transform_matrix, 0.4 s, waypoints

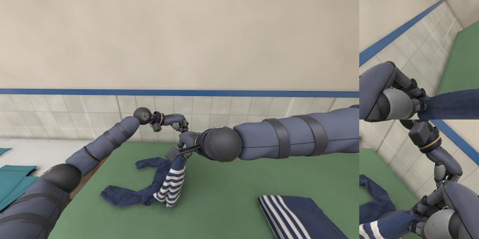R 492 37 253, 27 16 -95, 84 44 31, 0, tips 17 40 125, 23 56 127, 3 53 125, -12 47 122, -27 49 109. L 662 49 251, 27 -43 -86, -47 73 -50, 0, tips 15 -45 125, 22 -52 126, 4 -53 127, -12 -47 122, -27 -49 109. Head 7 24. Camera 142 11 554, 91 11 -41, 12 -99 0
right matrix: -0.466 0.843 0.270 0.492 0.885 0.439 0.156 0.037 0.013 0.311 -0.950 0.253; gripper: 0.000; thumb: 0.017 0.040 0.125; index: 0.023 0.056 0.127; middle: 0.003 0.053 0.125; ring: -0.012 0.047 0.122; little: -0.027 0.049 0.109
left matrix: -0.841 -0.469 0.269 0.662 -0.541 0.725 -0.426 0.049 0.005 -0.504 -0.864 0.251; gripper: 0.000; thumb: 0.015 -0.045 0.125; index: 0.022 -0.052 0.126; middle: 0.004 -0.053 0.127; ring: -0.012 -0.047 0.122; little: -0.027 -0.049 0.109
head: 0.122 0.421

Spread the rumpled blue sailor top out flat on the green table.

right matrix: -0.400 0.890 0.219 0.490 0.916 0.385 0.111 -0.008 0.015 0.245 -0.969 0.203; thumb: 0.019 0.075 0.107; index: 0.019 0.034 0.117; middle: 0.005 0.043 0.120
left matrix: -0.855 -0.456 0.247 0.661 -0.518 0.748 -0.415 0.003 0.004 -0.482 -0.876 0.201; thumb: 0.019 -0.078 0.108; index: 0.019 -0.032 0.117; middle: 0.005 -0.041 0.120; little: -0.027 -0.048 0.109
head: 0.121 0.423
